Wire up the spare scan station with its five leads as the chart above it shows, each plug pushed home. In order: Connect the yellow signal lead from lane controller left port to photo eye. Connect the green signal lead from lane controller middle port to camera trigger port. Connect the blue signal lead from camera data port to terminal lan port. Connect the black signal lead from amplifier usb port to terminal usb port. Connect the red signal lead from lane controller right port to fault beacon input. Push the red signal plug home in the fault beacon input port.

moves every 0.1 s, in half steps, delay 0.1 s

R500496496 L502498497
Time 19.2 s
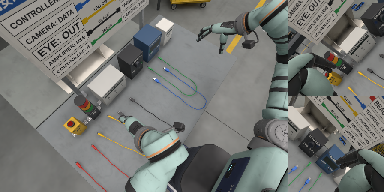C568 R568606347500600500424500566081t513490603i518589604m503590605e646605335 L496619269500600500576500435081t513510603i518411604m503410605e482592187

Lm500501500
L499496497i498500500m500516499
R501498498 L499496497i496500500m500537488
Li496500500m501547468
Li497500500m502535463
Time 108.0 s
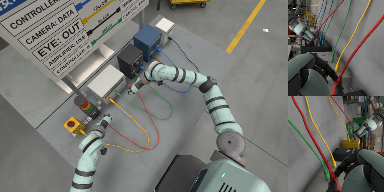C568 R487678335455582536438500422003t515528590i516548592m506538553e588661331 L452678291455582536438500422003t514473591i516452591m506462553e448652187

Lm500501501
hold
hold
R499496495 L499498495
L497498494
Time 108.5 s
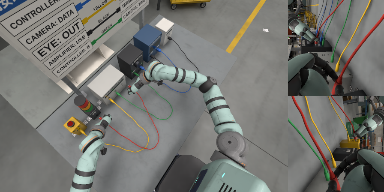C568 R486678335455582536438500422003t515528590i516548592m506538553e588661331 L451678291455582536438500422002t514473591i516452592m506463554e448652186

R499496495
hold
hold
R499506502 L499504502500498500500
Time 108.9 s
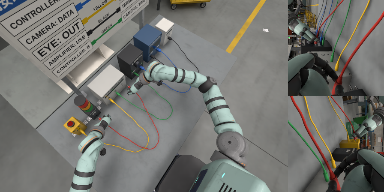C568 R486678335456582536438500422003t515528590i516548592m506538553e587661331 L451678291455582536438500422002t514473591i516452592m506463554e448652186

R494516503 L495514504
R486530508498500499500 L488530509
R483542513498500496500 L485542514498500499500
R479546516498500496500 L483544518
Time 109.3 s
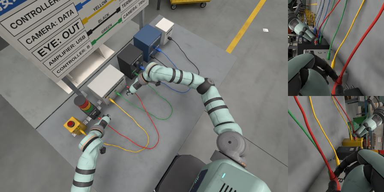C568 R483685337457583535438500422003t515528590i516548592m506538553e584664330 L448685293456582535438500421002t514473591i516452592m506463554e449656188

R479544516i500495498m500500501 L481540517498498499500
R483532513498500499500 L482528515t501495497i501505497
R485516510t501506498i501494497 L487516511t501496498
R490504506t501505498i501495497m500500499 L490506506i501504498
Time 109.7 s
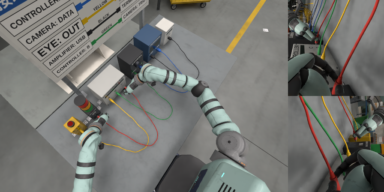C568 R479693341457584533438499421003t515528591i515547592m506538554e579668328 L444693297456583534439500421002t515473590i516453591m506463554e451660192

R495498501 L495500501i500504498
R498496499t500504498 L498496499
Ri501496498m500500501
hold
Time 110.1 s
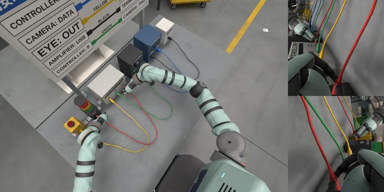C568 R478693341457584533438500421003t515527591i515547592m506538553e578668328 L443693298456583534439500421002t515473590i515453591m506463554e451660193

hold
L503496499
R499496497 L502496501
R498496499 L499498502
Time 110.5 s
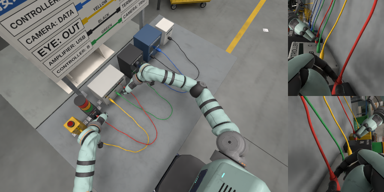C568 R478693341457584533438500422003t515527590i516547592m506538554e578668328 L443693298456583534439500421002t515473590i515453591m506463554e451660193

R497496501 L498498503
R495496501 L496496502
R494496503 L496496502
R496496502 L495496501
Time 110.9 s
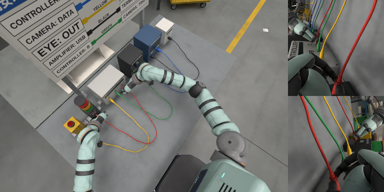C568 R476693342457584533438500421003t515527590i516547592m506538554e576668328 L442693299456583534439500421002t515473590i515453591m506463554e452660195

R496498502t500505497i500495497 L495496501
Rt501506497i501494497m500500499 Lt499495498i501505497
R497498501t500507497i501493496 Lt499494498i501506497m500499499
Rt500508497 Lt499493497
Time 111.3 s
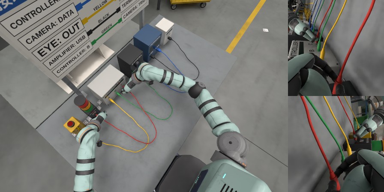C568 R476693342457584533438500421003t515527590i515547592m506538553e576668327 L442693299456583534439500421002t516473590i515453591m506463553e452660195

Rt500509496i502492495 Lt499492497i501507496
Rt500512495i502489494 Lt500489495i502510494
R496496502500498500500t501517490i503484489 L494498499500502500500t501483491i504515490m500501501
R495496504500496500500t501519489i502483488 L491496499500504500500t501481489i504517488
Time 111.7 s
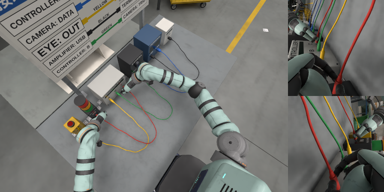C568 R476693343457584533438500421002t516528590i517547591m506538553e576668327 L442693300456583534439500421003t516472590i516453591m506462553e452660195

R494496506500496500500t501520489i502482488 L490496501500504500500t501480488i504518487
R493496508 L487496502m500500499
R490496508500498500500i503482487 L486498504500502500500
R489498510 L484498504
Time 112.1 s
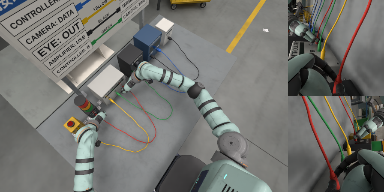C568 R476693343457584532440500420002t516529590i516548592m506538553e574668327 L441692300457583535436500423002t517472590i515453591m506463553e453661196

R488498509 L484500504
R487500511500500500500 L483502506500500500500
R488500509 L483500506t498482489
R490498508 L482500503t498482489i504518488
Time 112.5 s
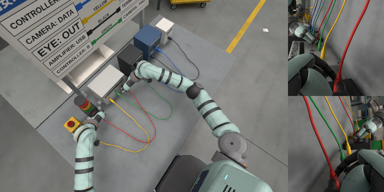C568 R474693344456584531441499419002t517529590i516548592m506538553e571668326 L440692301457583536435500424001t519471590i515452591m506463552e453661198

hold
hold
hold
L486502504500500500500
hold
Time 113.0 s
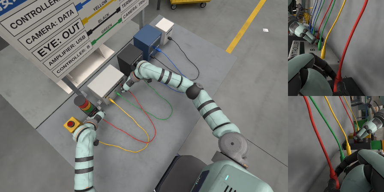C568 R474693344456584531441500419001t517529590i516548592m506538553e571668326 L440692301457583536435500424001t519471590i516452591m506463552e454661198

L487502502
R490500508500500500500 L485502503
hold
L484504504
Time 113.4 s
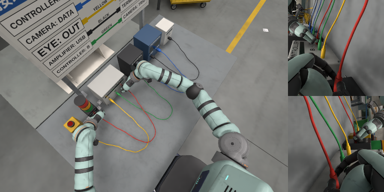C568 R474693344456584531442500419001t517529590i516548592m506538553e571668326 L440692301457583536435500424001t520471590i516452591m506463552e454661199

hold
L484504504
L481504505500500500500
hold
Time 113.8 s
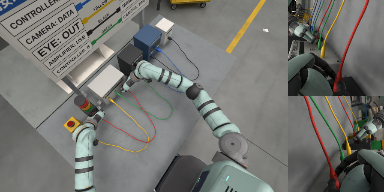C568 R474693344456584531442500419001t517529590i516548592m506538553e571668326 L439692301457583536435500424001t520471589i516452591m506463552e454661199

hold
hold
Rt500514492i502485490 Lt499487493i503514491
R491498507t500505498i501494497 L486502504t499495498i501506497
R494498506t500499500i500501500 L489500503t500501500i500500501
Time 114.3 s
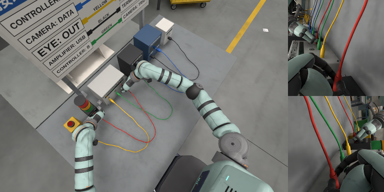C568 R474693344456584531442500419002t518529590i517548592m506538553e571668326 L439693301457583537434500425000t521470588i515452591m506463552e454661199

R496498502 L493500500t499502500i500499500
R501498498t499498500i499502500 L501498498t499502501i500498500
R510492492t499497500i499502500 L511490493t500502500i500498499
R519480483t499494500i499507499m500500501 L521476484502502501500t499506502i499493500m500500502
